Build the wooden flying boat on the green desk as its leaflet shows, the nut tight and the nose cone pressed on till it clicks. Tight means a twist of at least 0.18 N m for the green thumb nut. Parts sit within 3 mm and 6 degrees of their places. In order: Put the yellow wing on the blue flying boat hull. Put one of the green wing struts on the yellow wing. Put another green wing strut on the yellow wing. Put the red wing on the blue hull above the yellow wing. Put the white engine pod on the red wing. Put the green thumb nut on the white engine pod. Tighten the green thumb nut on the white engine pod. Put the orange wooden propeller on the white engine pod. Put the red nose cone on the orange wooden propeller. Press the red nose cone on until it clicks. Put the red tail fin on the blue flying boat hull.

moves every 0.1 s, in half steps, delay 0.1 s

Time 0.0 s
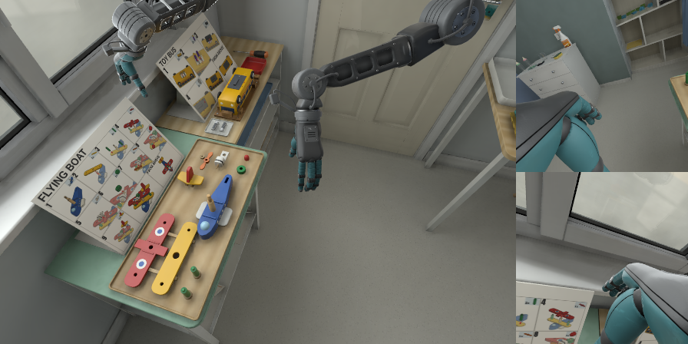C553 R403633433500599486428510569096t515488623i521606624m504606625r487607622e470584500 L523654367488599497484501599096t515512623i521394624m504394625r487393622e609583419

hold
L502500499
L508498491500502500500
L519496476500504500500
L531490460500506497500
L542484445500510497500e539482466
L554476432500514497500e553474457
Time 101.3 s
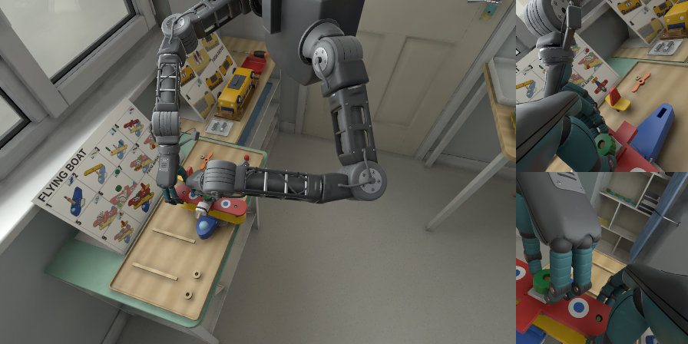C553 R436690373519598494470500405047t515514624i523576625m506576625r490543556e432622487 L458683366501600500583499444032t517475624i524428625m506428625r490459560e562651354

L498498501500386503500e529554549
L500498500500408503500
L502500499500450503500
L500500497498484501500
hold
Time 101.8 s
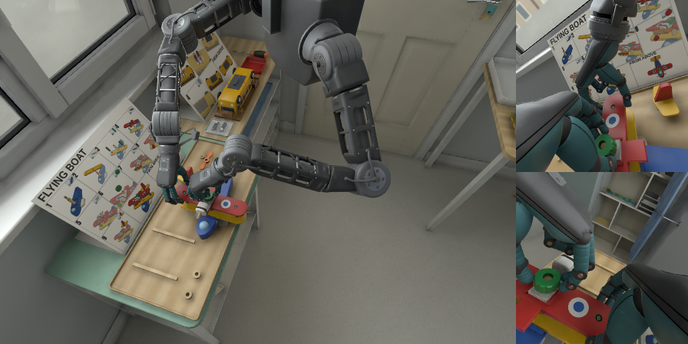C553 R436690373519598494470500405047t515514625i523576625m506576625r490543556e432622487 L458683366500600500599500512032t517476624i524429625m506429625r490459561e569659362

hold
hold
hold
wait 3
Lt498497500i500504500m500504500r500501505
L502502499502510499500
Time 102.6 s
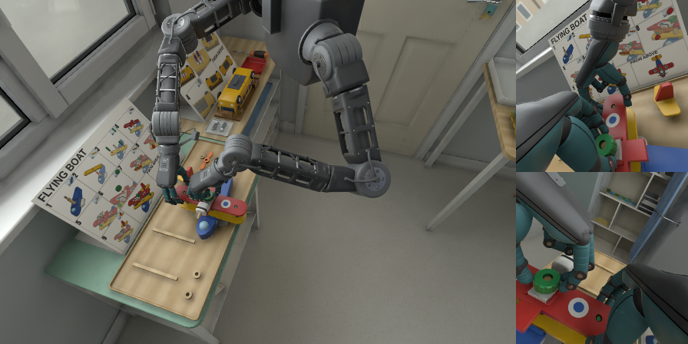C553 R436690373519598494470500405047t515514625i523576625m506576625r490543556e432622487 L458683366500600500599500512032t517476624i524429625m506429625r490459561e569659362

L500502500500546497500t499500500i500501500m500500501r500500504
L502502499499586498500t500494499i500501500m500501500r500499501e491462468
L502500499500610500500t501488497i499504499m500505498r500500497
L500500500503618500500t501484496i499507498m500508497r500500497e445480473
L500500500502620499500r500500497
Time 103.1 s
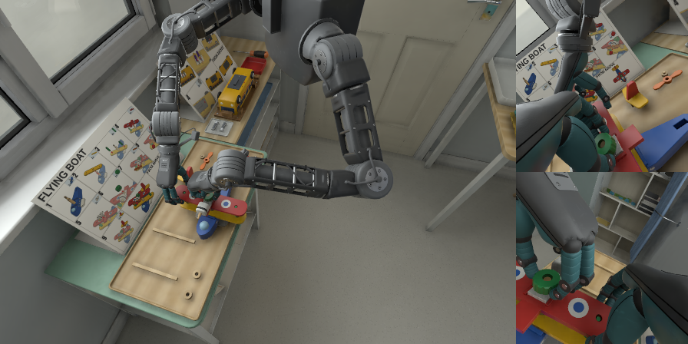C553 R436690373519598494470500405047t515514625i523576625m506576625r490543556e432622487 L458684366501600499589499455027t516473624i524431625m506430625r490460564e567653357

L498498501501616502500t500488497r500500498
L498498501501578502500t500495499i500502500m500503499r500500501
L498498501500528500500t500501500i500498500m500499500
L501500502499464498500t500502500i500497500m500497500
L502500499500414500500e572500507
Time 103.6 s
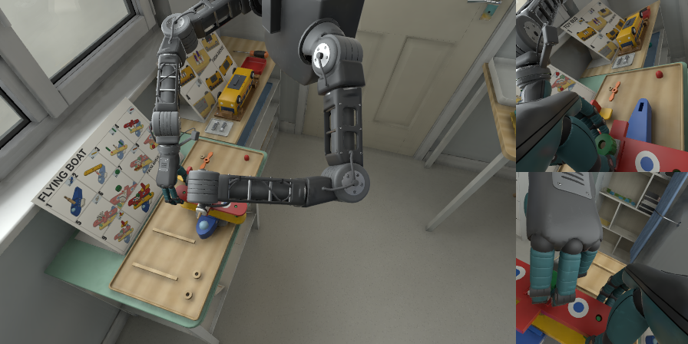C553 R436690373519598494470500405047t515514625i524576625m506576625r490543556e432622487 L458684366500600500546500411030t516475624i524430625m506430625r490460563e552652354

L503500500500388500500i500499500
L503500500500384500500e577502515
L500498500500386503500
L500500500500388503500t499499500i500501500m500502500r500500502e533530532
L500498500500418503500t499498500i500499500m500505500
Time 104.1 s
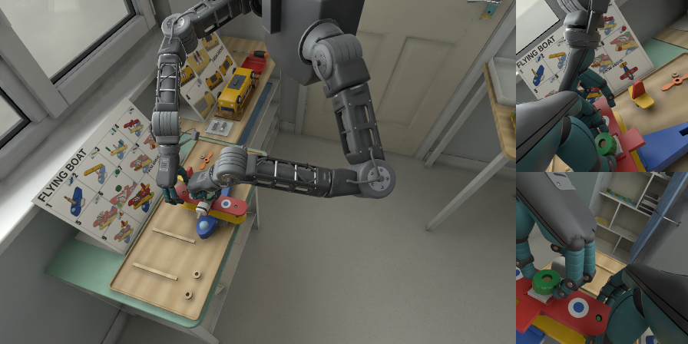C553 R436690373519598494470500405047t515514625i524576625m506576625r490543556e432622487 L458684366501600500599499484032t516475624i524428625m506428625r490460564e568652356

Lr500500502
L499500498498522501500t500497499i500501500m500501499
Rt500516498m500493499 L500502500499574498500t501490498i499505500m500502499r500500498
L500500497499604498500t500493499i500504500m500501499r500500497e475464466
L499498498500614500500m500503499r500500497
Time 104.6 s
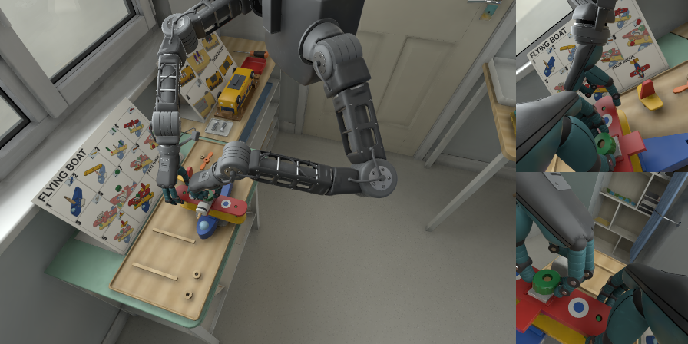C553 R436690373519598494470500405047t515514625i524577625m506577626r490543556e432622487 L458684366501600500598499480028t516473624i523430625m506430625r490460565e570653357

L497500500501616502500t499492498i500504499m500505498r500500497
L499500498502618499500t499490497m500506498r500500497
Rt500514498i500493499 L497498500502596499500t499495499i500502500m500503500r500500499
L498498501500552500500t500501500i500499500m500499500r500500502
L501500502500492500500t500503500i500497500m500497500
